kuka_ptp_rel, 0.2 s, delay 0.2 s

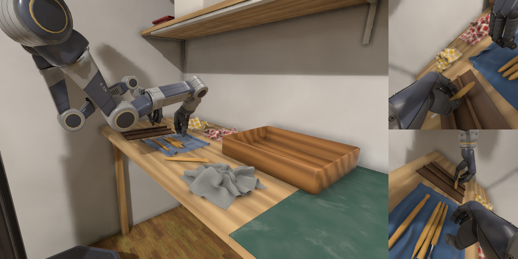R joints -25 44 28 59 18 -92 -78, 550 -1 809, 0 2 -100, 13 99 2, 33, tips 15 23 124, 21 70 125, 4 70 125, -13 71 122, -27 73 109. L joints 2 17 3 97 3 -77 -7, 529 220 811, 0 2 -100, -100 4 0, 7, tips 17 -35 124, 23 -57 126, 4 -57 125, -12 -56 122, -27 -54 109. Torso joints 553. Base. Camera 74 -766 1070, 56 78 -27, 81 -58 1

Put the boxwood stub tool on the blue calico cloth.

R: PTP_REL {A1 -0.05, A2 -5.30, A3 2.04, A4 10.01, A5 0.57, A6 -1.96, A7 4.33}
R: GRIP(24.5)
R: SET_thumb({thumb_x 0.0, thumb_y 1.1, thumb_z 0.0})
R: SET_index({index_x 0.0, index_y -0.9, index_z 0.0})
R: SET_middle({middle_x 0.0, middle_y -1.7, middle_z -0.5})
L: PTP_REL {A1 -1.39, A2 -0.04, A3 -0.80, A4 0.36, A5 -1.14, A6 -0.27, A7 2.12}
L: GRIP(0.0)
